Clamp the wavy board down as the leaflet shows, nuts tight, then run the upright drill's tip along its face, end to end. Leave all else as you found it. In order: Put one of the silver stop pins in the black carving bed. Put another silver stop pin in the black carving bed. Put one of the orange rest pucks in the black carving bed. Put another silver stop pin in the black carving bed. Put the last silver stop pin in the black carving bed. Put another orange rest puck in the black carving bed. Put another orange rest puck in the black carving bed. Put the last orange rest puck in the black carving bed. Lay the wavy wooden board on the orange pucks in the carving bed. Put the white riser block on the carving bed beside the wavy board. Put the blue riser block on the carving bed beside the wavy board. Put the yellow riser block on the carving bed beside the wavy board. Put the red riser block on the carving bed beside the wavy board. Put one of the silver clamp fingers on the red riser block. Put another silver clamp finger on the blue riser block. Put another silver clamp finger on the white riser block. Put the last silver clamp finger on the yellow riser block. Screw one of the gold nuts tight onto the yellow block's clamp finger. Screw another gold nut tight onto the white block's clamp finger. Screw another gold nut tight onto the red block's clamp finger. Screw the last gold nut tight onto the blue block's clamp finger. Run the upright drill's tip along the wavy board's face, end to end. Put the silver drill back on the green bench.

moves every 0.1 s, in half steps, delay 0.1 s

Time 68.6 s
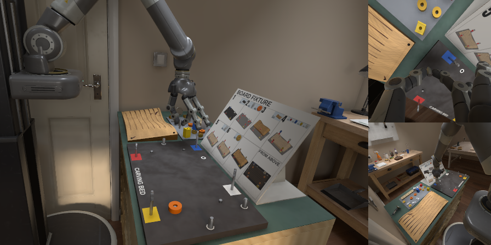C518 R503569468504600497581495441009t500482676i530614666m500515679r470606671e431428483

R567502402498536500500e552540483
R575506411498532500500e558550482
R570522426500528498500e559556480
R557542441500524498500
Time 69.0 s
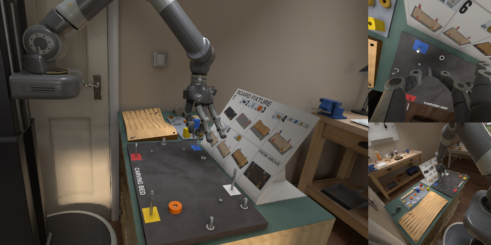C518 R518570447503600496563495422009t500482676i530614666m500515679r470606671e442437477

R535558464498514498500
R517562484
R505538495
R500512500
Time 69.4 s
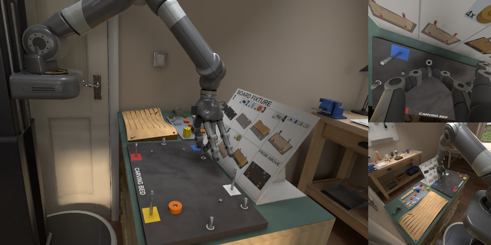C518 R525582440502600495555495417009t500482676i530614666m500515679r470606671e453449474

hold
hold
hold
hold
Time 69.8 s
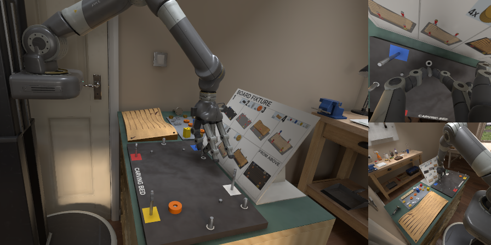C518 R525582440503600495555494417009t500482676i530614666m500515679r470606671e453450474

R500498500
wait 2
R500500500
R500502502
R507506505497500496500
R512512508493500495500
R508512507
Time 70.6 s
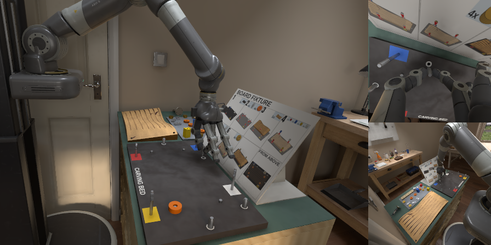C518 R525583441504600494555493417009t500482676i530614666m500515679r470606671e453450475

R503510504
R500508498
R500510500
R500512502
